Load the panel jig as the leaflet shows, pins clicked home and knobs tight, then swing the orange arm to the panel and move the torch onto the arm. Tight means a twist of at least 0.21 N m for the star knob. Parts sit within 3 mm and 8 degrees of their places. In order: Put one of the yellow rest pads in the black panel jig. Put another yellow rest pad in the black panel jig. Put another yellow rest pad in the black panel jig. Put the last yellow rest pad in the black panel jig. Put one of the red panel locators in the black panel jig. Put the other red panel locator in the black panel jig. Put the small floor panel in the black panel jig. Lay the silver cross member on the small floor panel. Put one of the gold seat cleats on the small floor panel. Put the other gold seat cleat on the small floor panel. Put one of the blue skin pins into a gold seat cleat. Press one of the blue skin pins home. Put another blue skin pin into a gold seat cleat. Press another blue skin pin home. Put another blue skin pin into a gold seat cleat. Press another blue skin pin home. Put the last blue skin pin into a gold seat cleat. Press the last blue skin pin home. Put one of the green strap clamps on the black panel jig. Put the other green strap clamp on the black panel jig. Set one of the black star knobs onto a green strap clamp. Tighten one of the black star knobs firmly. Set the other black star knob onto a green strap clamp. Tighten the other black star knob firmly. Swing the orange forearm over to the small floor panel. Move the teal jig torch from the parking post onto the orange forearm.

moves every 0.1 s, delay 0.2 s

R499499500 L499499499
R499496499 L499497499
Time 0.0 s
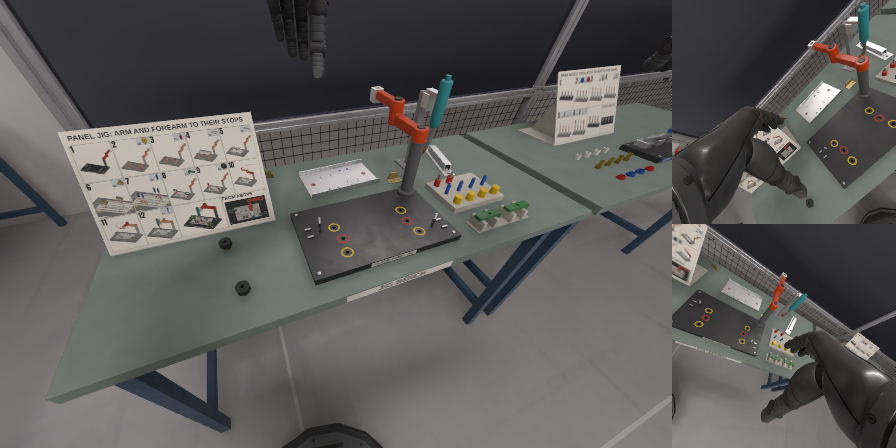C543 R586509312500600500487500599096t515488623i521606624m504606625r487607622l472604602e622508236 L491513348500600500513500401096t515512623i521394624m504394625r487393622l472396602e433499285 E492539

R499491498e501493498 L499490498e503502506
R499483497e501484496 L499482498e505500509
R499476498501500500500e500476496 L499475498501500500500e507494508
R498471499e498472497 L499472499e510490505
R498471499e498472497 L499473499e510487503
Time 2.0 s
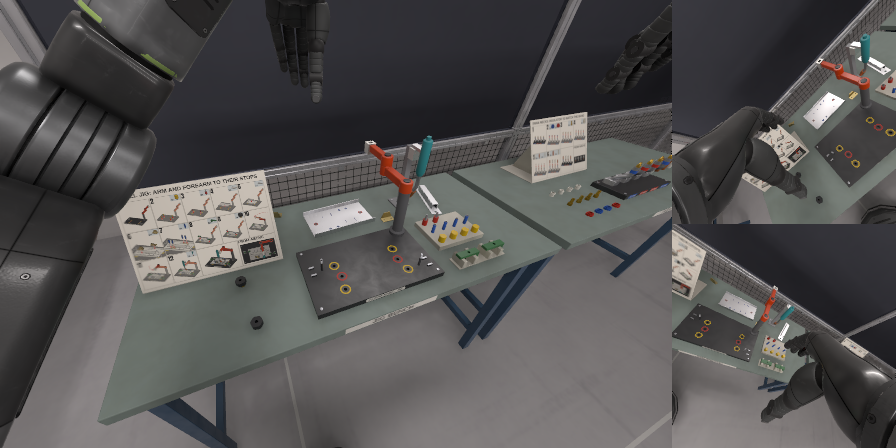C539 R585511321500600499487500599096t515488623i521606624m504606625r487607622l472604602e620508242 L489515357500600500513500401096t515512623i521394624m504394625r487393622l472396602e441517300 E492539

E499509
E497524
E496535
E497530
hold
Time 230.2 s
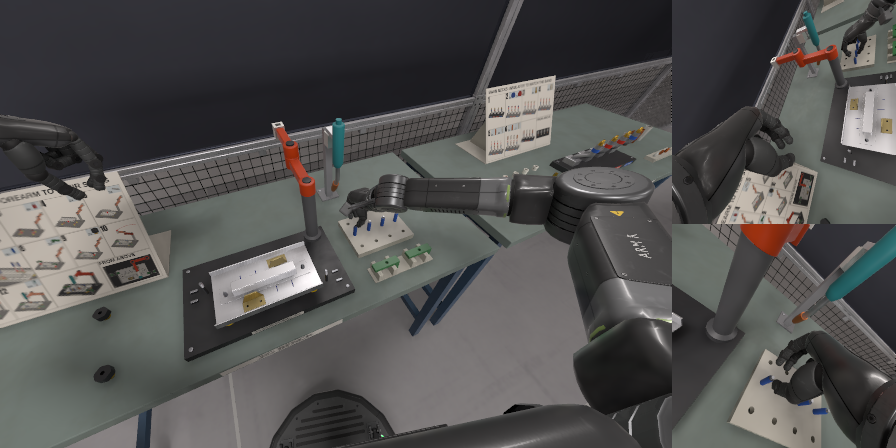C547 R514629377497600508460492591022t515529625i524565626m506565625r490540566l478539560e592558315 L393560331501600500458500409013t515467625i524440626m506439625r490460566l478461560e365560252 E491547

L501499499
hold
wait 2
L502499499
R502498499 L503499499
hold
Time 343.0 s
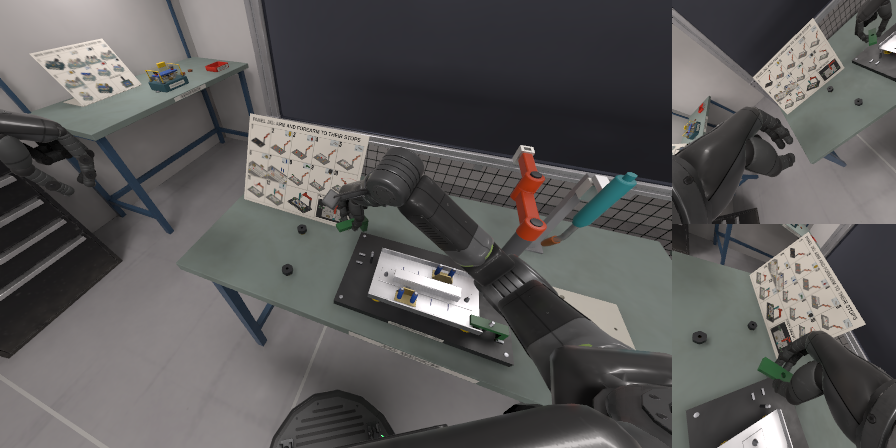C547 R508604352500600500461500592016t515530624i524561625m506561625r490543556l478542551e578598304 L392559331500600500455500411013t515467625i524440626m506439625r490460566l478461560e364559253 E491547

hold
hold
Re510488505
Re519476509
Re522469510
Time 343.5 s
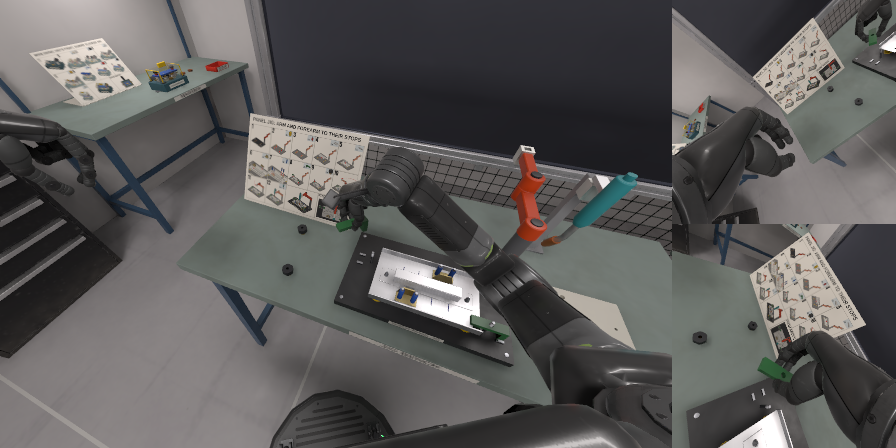C547 R508604352500600500461500592016t515530624i524561625m506561625r490543556l478542551e579598304 L392559331500600500455500410013t515467625i524440626m506439625r490460566l478461560e365559253 E491547

R501498499e520469509
Re518468509
Re516469508
hold
Re505490502
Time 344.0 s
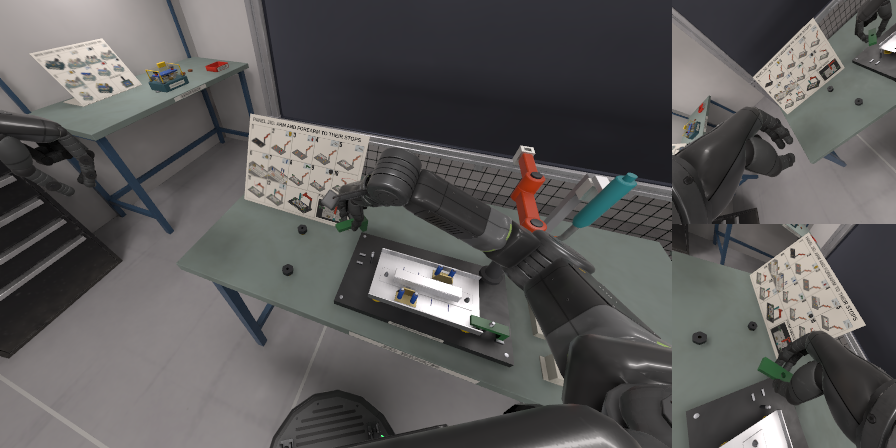C547 R507604352501600500461500592016t515530624i524561625m506561625r490543556l478542551e588584309 L392559331500600500455500411013t515467625i524440626m506439625r490460566l478461560e365559253 E491547

L501499499
hold
hold
R505503499500485500500
R509508498501470500500
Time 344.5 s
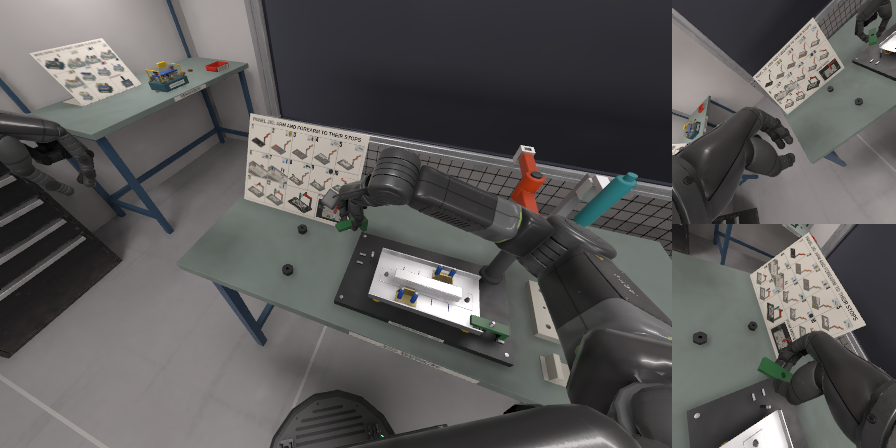C547 R507604352500600500461500592016t515530624i524561625m506561625r490543556l478542551e591579310 L392559331500600500455500411013t515467625i524440626m506439625r490460566l478461560e365559253 E491547

R513510498501462500500
R513510498501462501500t503526490i497486495
R512509498500462501500
R511510498500461501500
R510509498501461501500
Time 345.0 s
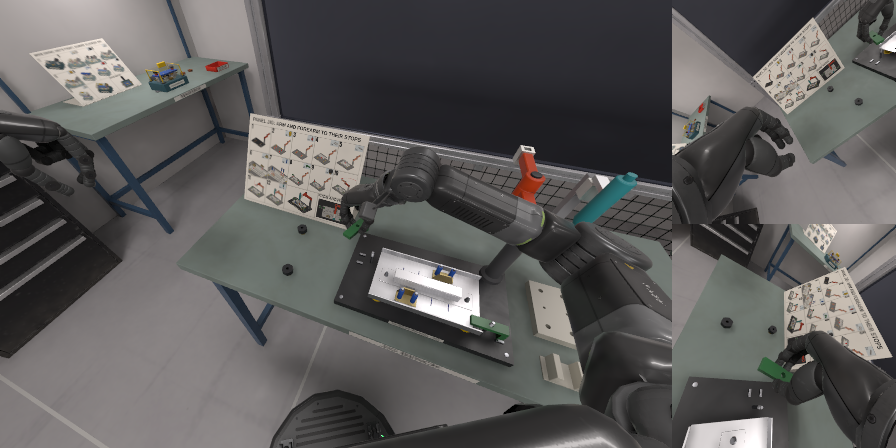C547 R511608351501600501423500564016t515530624i524561625m506561625r490543556l478542551e599578304 L392559331500600500455500411013t515467625i524440626m506439625r490460566l478461560e364559253 E491547

R510509499501462501500
R510509498501462500500
R510509498501461500500
R510509498500460501500
R510509498500461501500
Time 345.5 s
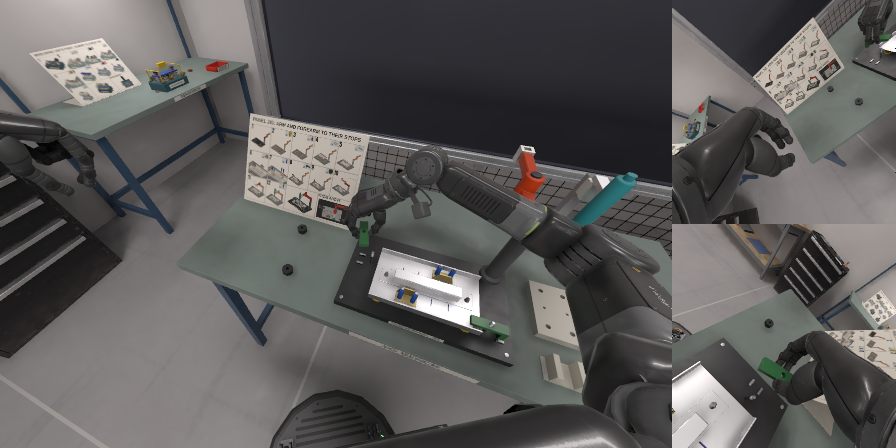C547 R516614351499600501400499503016t515530624i524561625m506561625r490543556l478542551e600578304 L392559331500600500455500411013t515467625i524440626m506439625r490460566l478461560e364559253 E491547

R511509498500462500500
R511509498501461500500
R510509498501461500500
R509509498500462500500e475494514
R509512499500467500500e477495512
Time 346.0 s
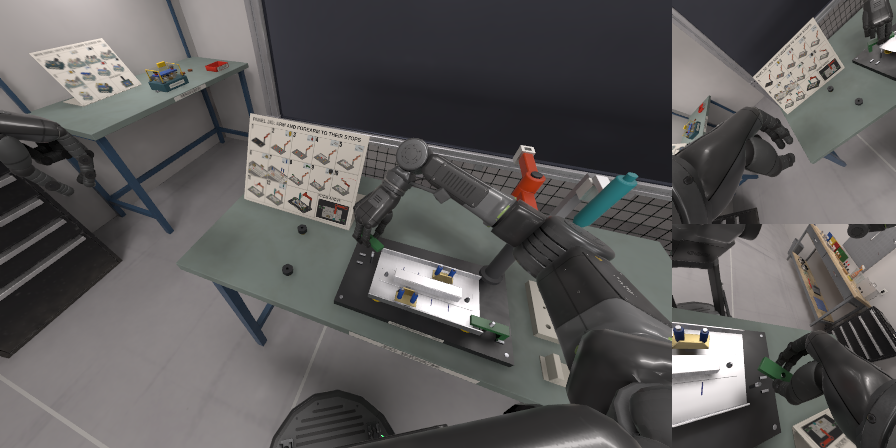C547 R521619350497600500421498439016t515530624i524561625m506561625r490543556l478542551e589579310 L392559331500600500455500410013t515467625i524440626m506439625r490460566l478461560e364559253 E491547

R508515499500473500500e483494509
R506518498500484500500e491496505
R504517499501494500500e497499502
R502511499
hold
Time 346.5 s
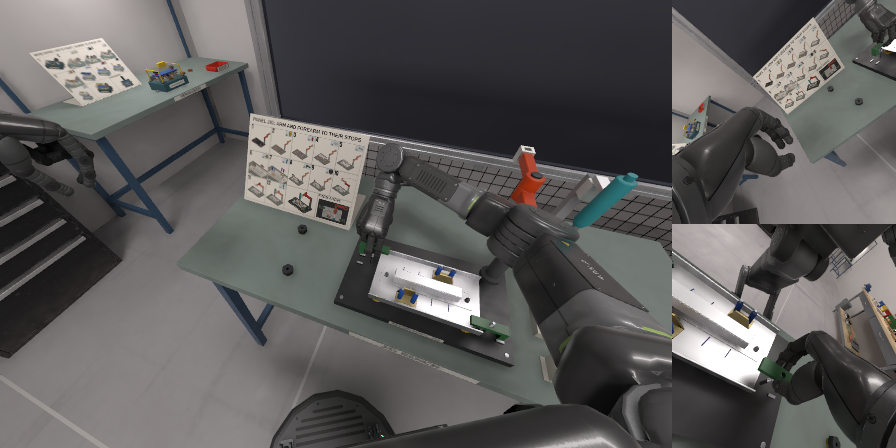C547 R525627349497600498462497408016t515530624i524561625m506561625r490543556l478542551e580577316 L392559331500600500455500410013t515467625i524440626m506439625r490460566l478461560e365559252 E491547

R501499499500500500500
hold
hold
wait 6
R501499500500500502500
R501501500
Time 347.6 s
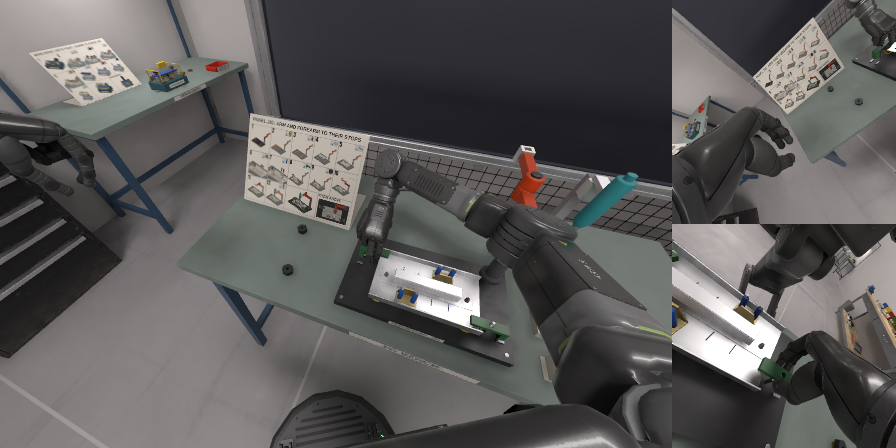C547 R525630349497600499462498407016t515530624i524561625m506561625r490543556l478542551e580577316 L392559331500600500455500411013t515467625i524440626m506439625r490460566l478461560e365559253 E491547

R501503500
R501504500501500501500
R501504499
R501504499
R501505499
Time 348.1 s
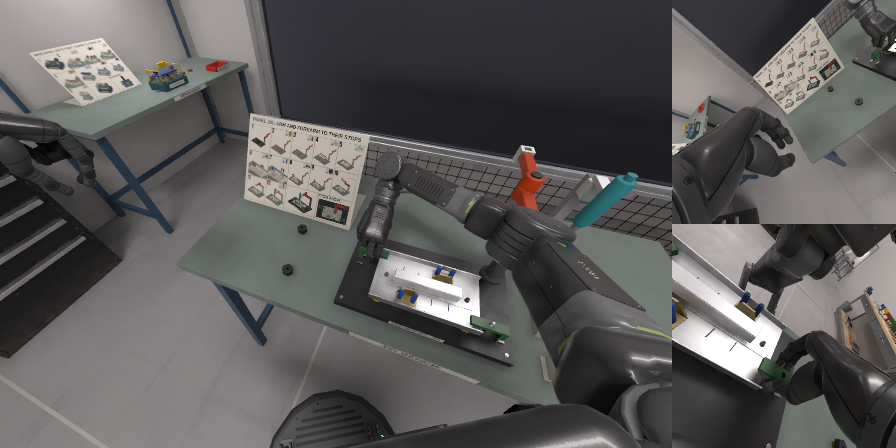C547 R525631350495600499462497407016t515530624i524561625m506561625r490543556l478542551e580578315 L392559331500600500455500411013t515467625i524440626m506439625r490460566l478461560e365559253 E491547

R501505499
R501505499
R501505499
R501505499
R501504499
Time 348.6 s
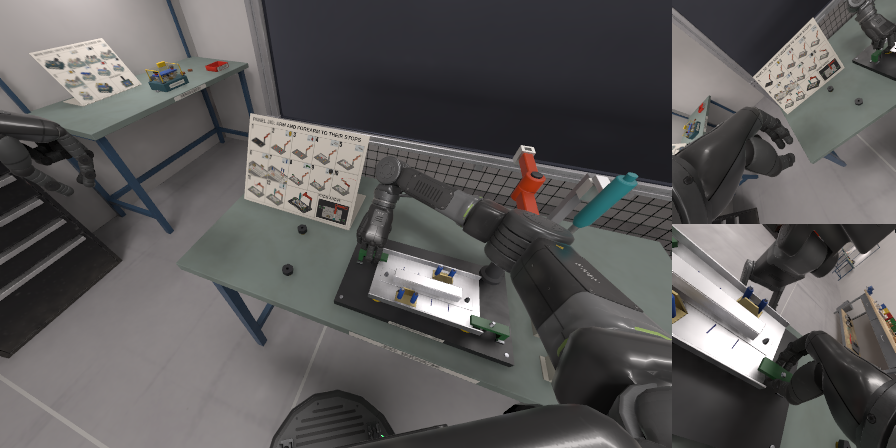C547 R525635350495600499462497407016t515530624i524561625m506561625r490543556l478542551e579580315 L392559331500600500455500410013t515467625i524440626m506439625r490460566l478461560e365559253 E491547

R501504499
R501503499
hold
R501499499
hold
hold
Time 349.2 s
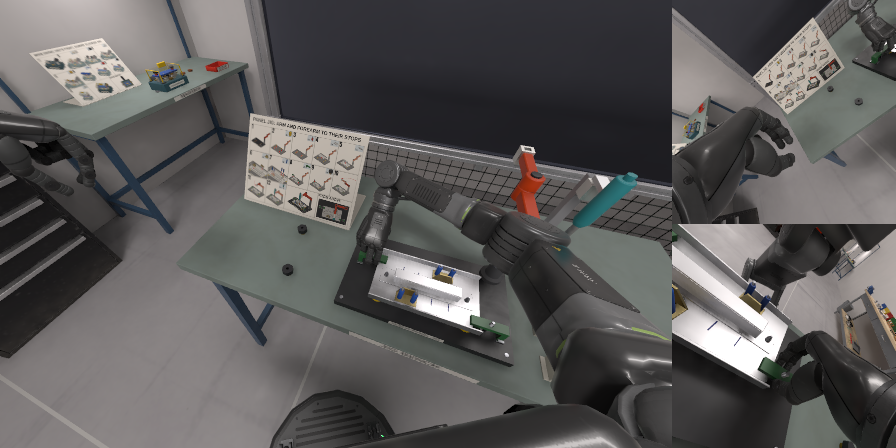C547 R525637350495600499462497407016t515530624i524561625m506561625r490543556l478542551e579581315 L392559331500600500455500410013t515467625i524440626m506439625r490460566l478461560e365559253 E491547

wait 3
Rt502516495i498491497m500491496
Rt500503499i500499499m500498499
Rt500499500i500501500m500501500
Rt500499500i500502500m500502500
Rt500499500i500502500m500502500
Rt500498500i500502500m500502500
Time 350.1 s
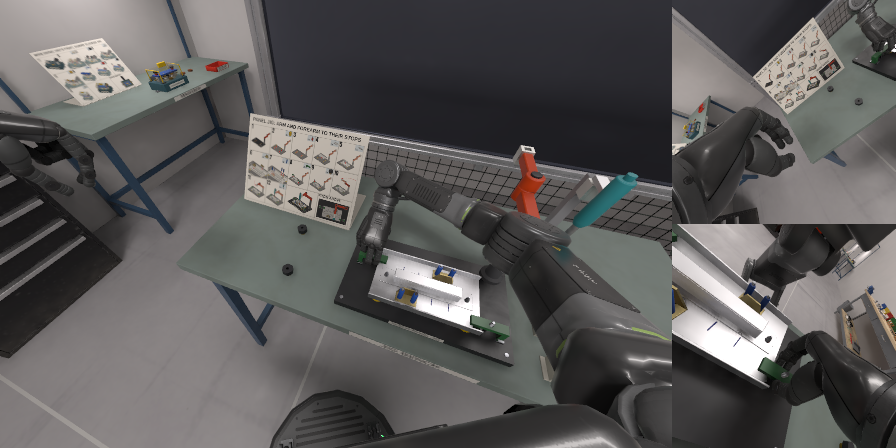C547 R525637350495600499462497407020t515528624i524563625m507563625r490543556l478542551e579581315 L392559331500600500455500411013t515467625i524440626m506439625r490460566l478461560e365559253 E491547

Rt500496500i500505500m500504500r500499502l500499502
Rt500497500i500504500r500499504l501498503
Rt500499500r500497505l501498506
Rt500501500r500499506l500499503
R501498500t500499500i500503500m500503500r500500504
R501497500r500501503l500500502
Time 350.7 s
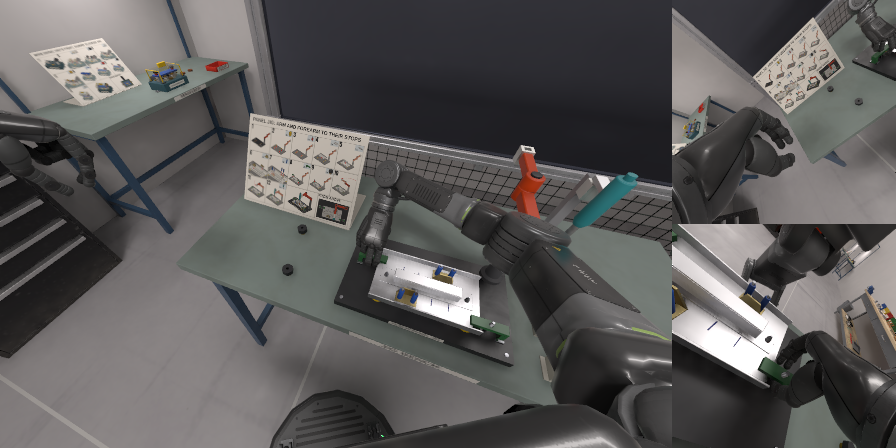C547 R525637350495600499462497407028t515525624i524568625m507568625r490540561l479540555e579581315 L392559331500600500455500411013t515467625i524440626m506439625r490460566l478461560e365559253 E491547

R501492499i500502500r500500502
R501483499r500500502
R498477501500502500500t500495501i500504500m500504500l500500502
R492476505500509500500t500494501i500506500m500506500r500500501
R487482507500518499500l501500501
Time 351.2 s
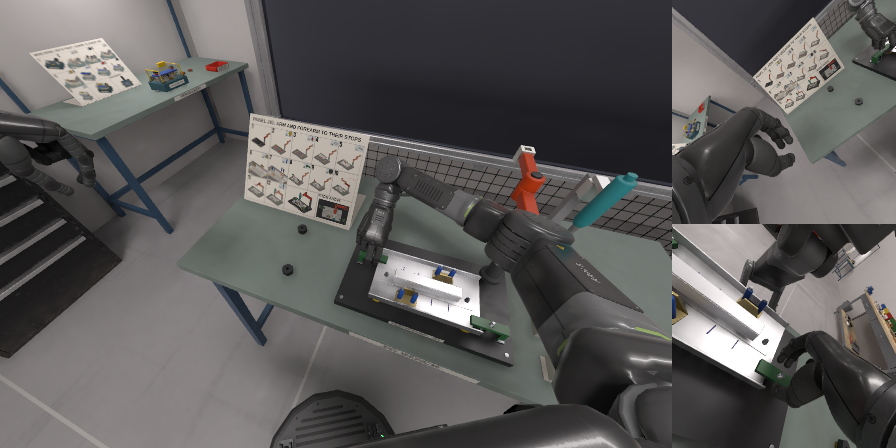C547 R525632350495600500462498407032t515524624i524571625m507571626r490541565l478540558e580580315 L392559331500600500455500411013t515467625i524440626m506439625r490460566l478461560e365559253 E491547

R483489509500528500500t500497500
R482497510500535500500
R481501512500538500500l500499500e510505494
R480502513500539500500e510505494
R478502514500539500500e508505495
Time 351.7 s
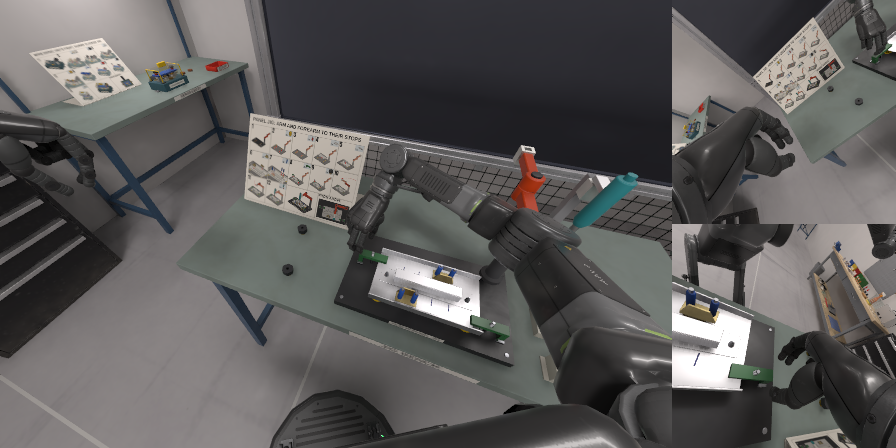C547 R517627355496600501427498432044t515518625i524576625m507576626r490541566l479540559e581579314 L392559331500600500455500410013t515467625i524440626m506439625r490460566l478461560e365559253 E491547

R477502514500539500500e506505495
R477502513500538500500e505504496
R478502513500538500500
R478503513500538500500
R478502513500538501500
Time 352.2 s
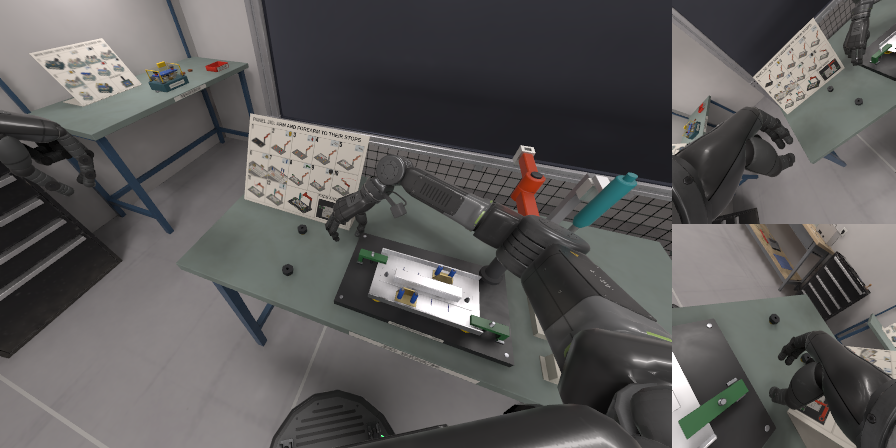C547 R505628362499600502400499493044t515517625i524576625m507576626r490541566l479539559e585581312 L392559331500600500455500411013t515467625i524440626m506439625r490460566l478461560e365559253 E491547

R477502513501539501500
R478502514501539500500
R477502514500539500500
R477502514500539500500
R477502514500539500500
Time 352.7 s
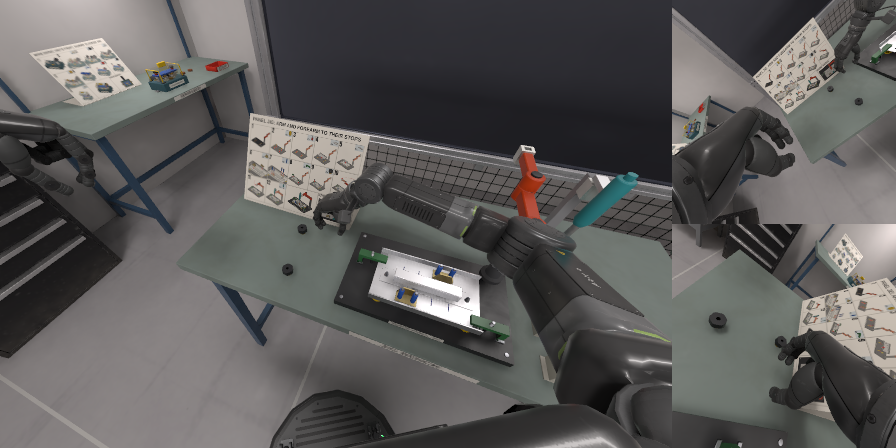C547 R494629370500600502417499556044t515517625i524576625m507576626r490541566l479539559e581582313 L392559331500600500455500411013t515467625i524440626m506439625r490460566l478461560e365559253 E491547

R477502514501539500500
R477502514501539500500
R478502514500539500500e447501505
R478502514500539500500
R479502513500538499500
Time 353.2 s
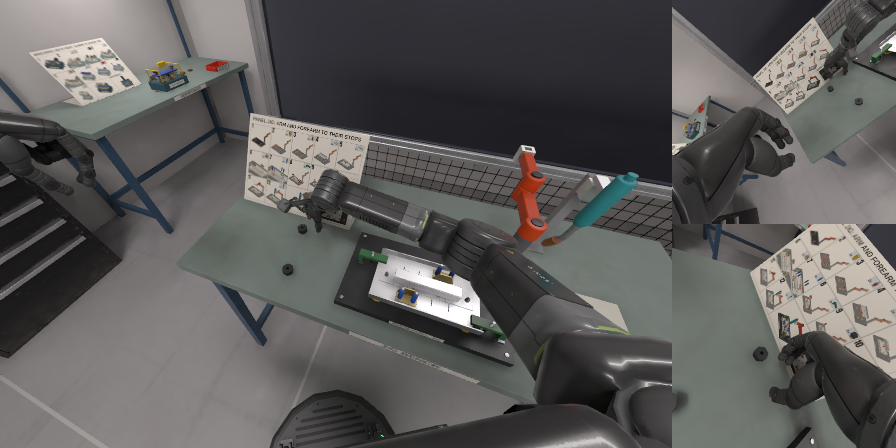C547 R482630377500600500471500596044t515517625i524576625m507576626r490541566l479539559e562586316 L392559331500600500455500411013t515467625i524440626m506439625r490460566l478461560e365559253 E491547

R482502510500535499500
R487504507501528499500e452486497
R493509505501516500500e471486499
R497511503e485491500
hold
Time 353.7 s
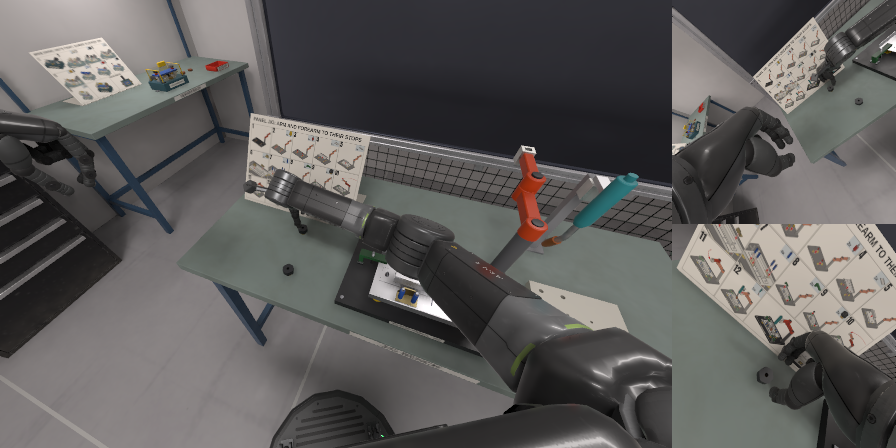C547 R472633383500600500528500596044t515517625i524576625m507576626r490541566l479539559e536583316 L392559331500600500455500411013t515467625i524440626m506439625r490460566l478461560e365559253 E491547

hold
R501499499
hold
hold
hold
hold
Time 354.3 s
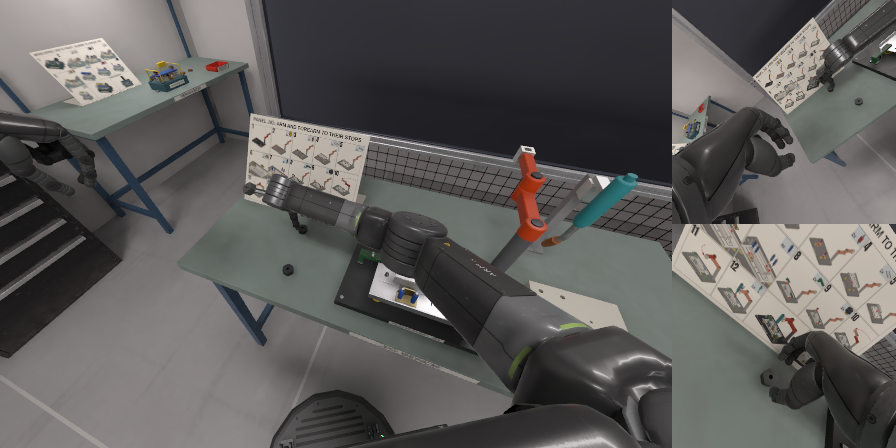C547 R472636384500600500530500596044t515517625i524576625m507576626r490541566l479539559e532581316 L392559331500600500455500411013t515467625i524440626m506439625r490460566l478461560e365559253 E491547

R501506499500494500500e504499502
R501513499500488500500e509500503
R502518499500490500500e506502501
R501517499500496500500e499502498
R501515499e495501498
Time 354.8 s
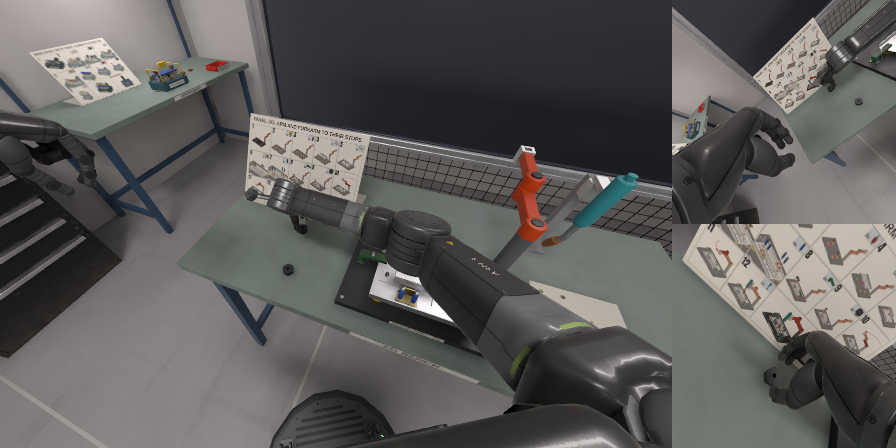C547 R472639384500600500520500598044t515517625i524576625m507576626r490541566l479539559e534581317 L392559331500600500455500411013t515467625i524440626m506439625r490460566l478461560e365559253 E491547

R501510499e496499499
R501505499e497499500
hold
hold
Rt500504500i500497500m500497500
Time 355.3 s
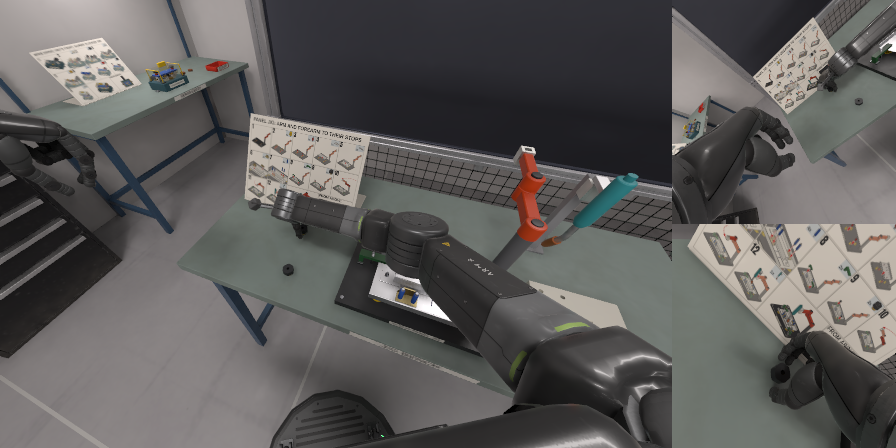C547 R472646383500600500518500598044t515517625i524576625m507576626r490541566l479539559e534581317 L392559331500600500455500410013t515467625i524440626m506439625r490460566l478461560e365559253 E491547

R501498499t500506500i500495500m500494500
Ri500495500
Rt500505500i500495500m500494500
Rt500505500i500495500m500494500
Rt500505500i500495500m500494500
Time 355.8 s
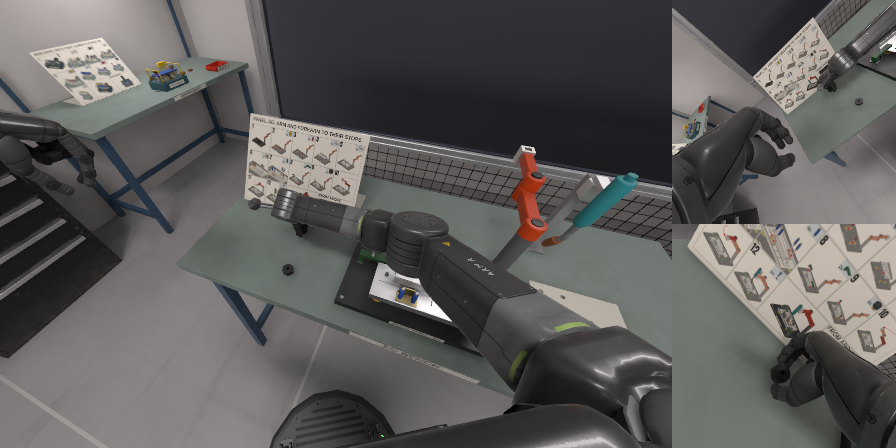C547 R471645383500600500518500598033t515523625i524571625m507571626r490541566l479539559e534581317 L392559331500600500455500411013t515467625i524440626m506439625r490460566l478461560e365559253 E491547

Rt500505500i500495500m500494500
Rt500500499i500495500m500499499
Rt501506498i500498499m499497498
Rt501515496i499496498m499493497r500500498l500501498
Rt502523493i499492497m499490496r500500497l501500497
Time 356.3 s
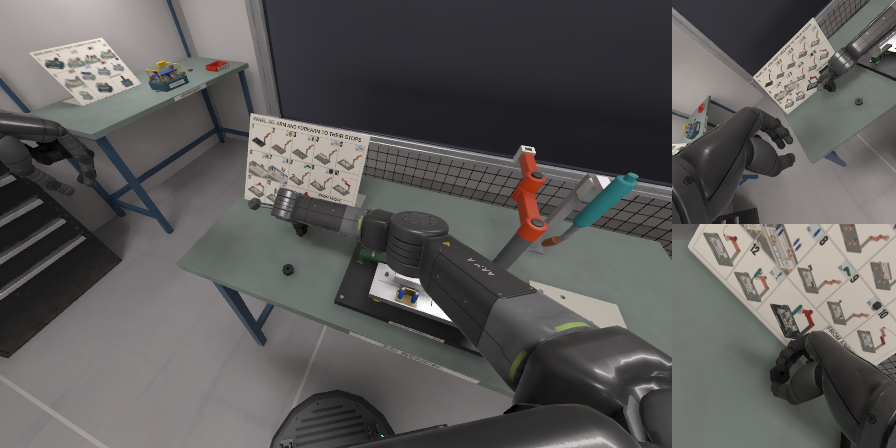C547 R471645383500600500518500598026t515524625i524565626m507566626r490541566l479539559e534581317 L392559331500600500455500411013t515467625i524440626m506439625r490460566l478461560e365559253 E491547

Rt502524493i498490497m500489496l501501497
Rt502522494r500500497l501501498
Rm500488496r500500497l501501498
Rl500500498
Rt501521493r500500497l500500498
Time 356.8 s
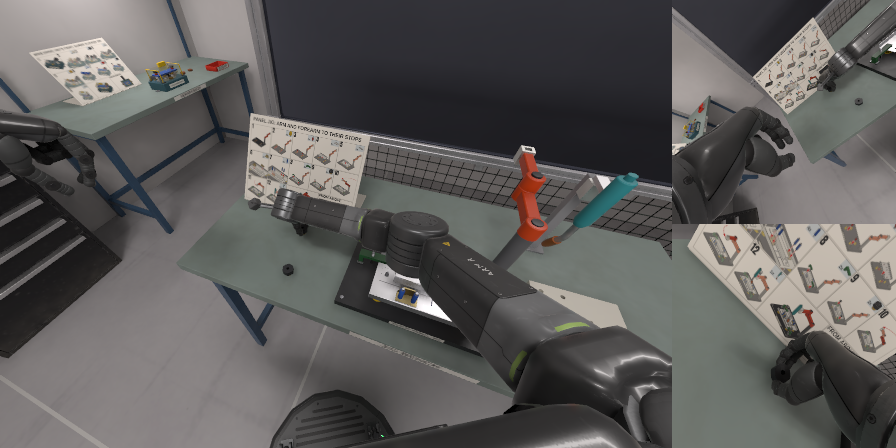C547 R471645383500600500518500598023t515528624i524566625m507566625r490541562l479540556e534581317 L392559331500600500455500411013t515467625i524440626m506439625r490460566l478461560e365559253 E491547

hold
Rr500501497l500501498
R501497499
R501495499
R502488499r499501498l500501499
R503480499
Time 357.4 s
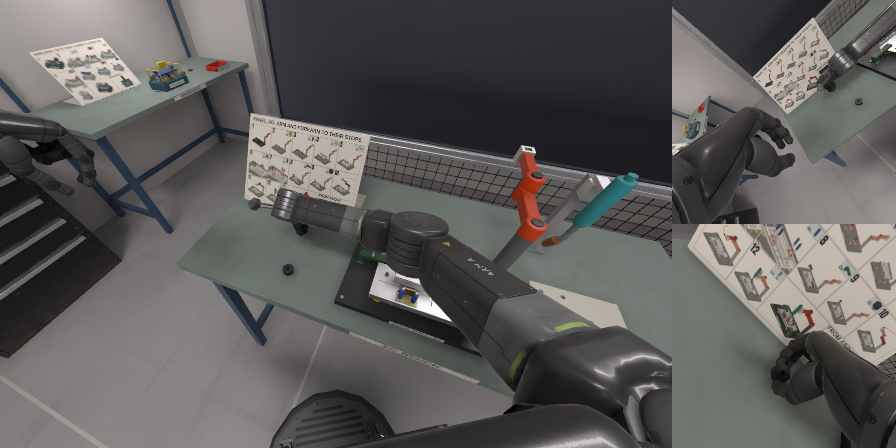C547 R471645383500600500518500598023t515528624i523566625m507566626r490541558l479541552e534581317 L392559331500600500455500411013t515467625i524440626m506439625r490460566l478461560e365559253 E491547

R507475496500494500500
R516477491500485500500
R526482485500475500500
R533485480500467500500e569493504
R537488477500464500500e571490499
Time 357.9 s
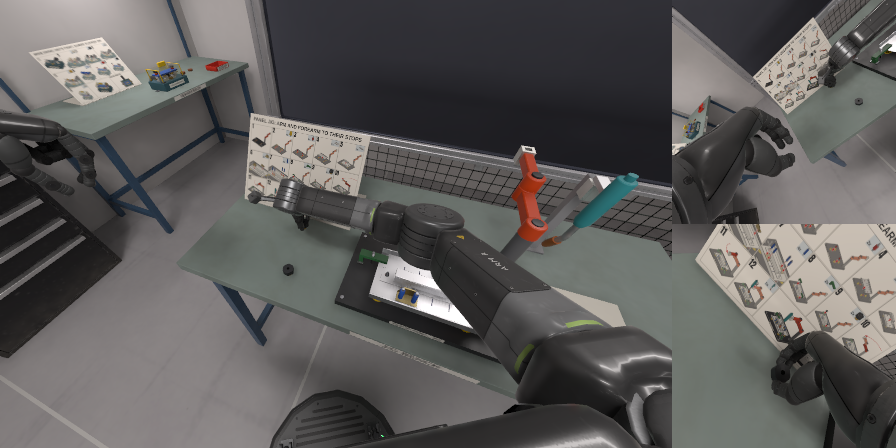C547 R474637382500600500509500600023t515528624i523566625m507566626r490542556l478542551e543579319 L392559331500600500455500411013t515467625i524440626m506439625r490460566l478461560e365559253 E491547

R537488476499463500500
R537488476499462500500
R536488477499462501500
R537488478499462501500
R537488478499463500500
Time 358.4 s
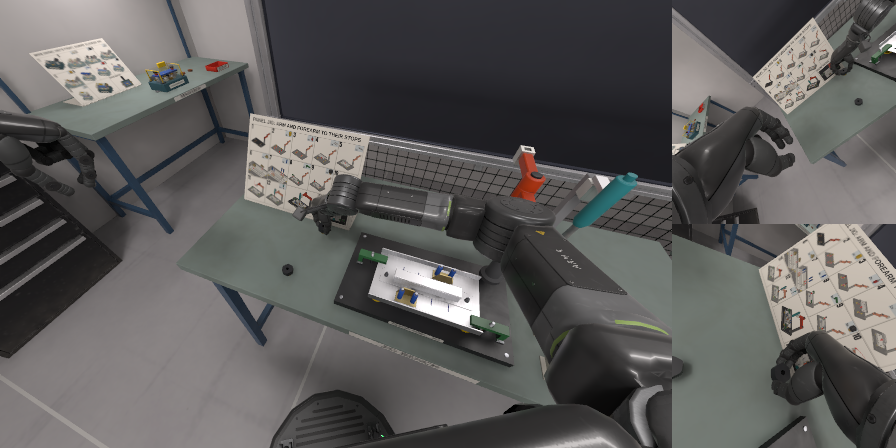C547 R491630371501600501450500587023t515528624i523566625m507566626r490542556l478542551e576574318 L392559331500600500455500411013t515467625i524440626m506439625r490460566l478461560e365559253 E491547

R537488478500462500500t500521493m499488495r500501499
R537488477499462500500
R537487478499463501500
R537487478499463501500
R533492480499466501500
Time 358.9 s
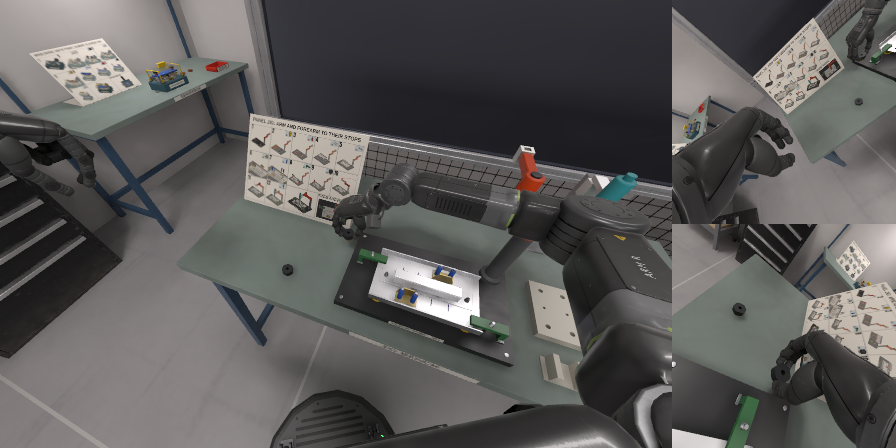C547 R509625360501600501408501539023t515528624i523566625m506566626r490543556l478542551e596568310 L392559331500600500455500410013t515467625i524440626m506439625r490460566l478461560e364559253 E491547

R526498484499471500500e507499495
R518506489499480500500e503499498
R510513494e500504499
R504513497
hold
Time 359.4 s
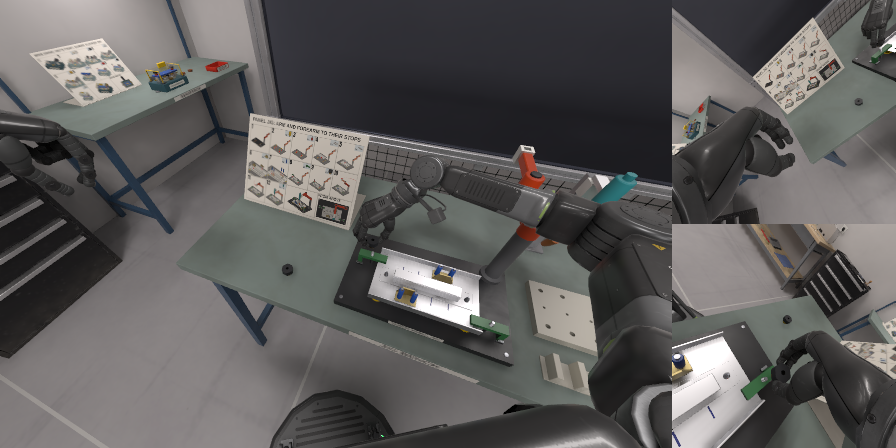C547 R523623351500600501401500486023t514528624i523565625m506566626r490543556l478542551e603567305 L392559331500600500455500411013t515467625i524440626m506439625r490460566l478461560e364559253 E491547

R501501499
hold
hold
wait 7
R500500499501500502500
R500501498501500503500
